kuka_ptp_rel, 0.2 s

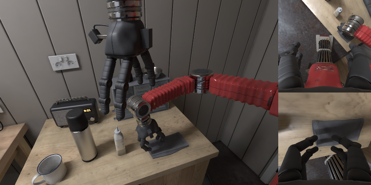R joints 87 31 -90 92 -92 101 16, 495 -173 928, -18 -19 -96, -67 -69 26, 36, tips 18 -25 146, 18 27 146, -18 25 146, -18 -27 146. L joints 141 8 -109 70 -43 98 -33, 473 4 1295, 0 0 -100, 0 -100 0, 126, tips 18 74 147, 18 -74 147, -18 -74 147, -18 74 147. Torso joints 445. Camera 325 230 1445, 44 -76 -48, -88 -47 -5

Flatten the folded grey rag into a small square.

R: PTP_REL {A1 0.84, A2 7.15, A3 1.44, A4 8.81, A5 0.12, A6 -2.03, A7 1.36}
R: GRIP(29.0)
R: SET_thumb({thumb_x 0.0, thumb_y 2.6, thumb_z 0.0})
R: SET_index({index_x 0.0, index_y -2.9, index_z 0.0})
R: SET_middle({middle_x 0.0, middle_y -2.1, middle_z 0.0})
R: SET_ring({ring_x 0.0, ring_y 2.9, ring_z 0.0})
L: PTP_REL {A1 -0.04, A2 -0.02, A3 -0.01, A4 -0.10, A5 -0.02, A6 0.03, A7 -0.06}
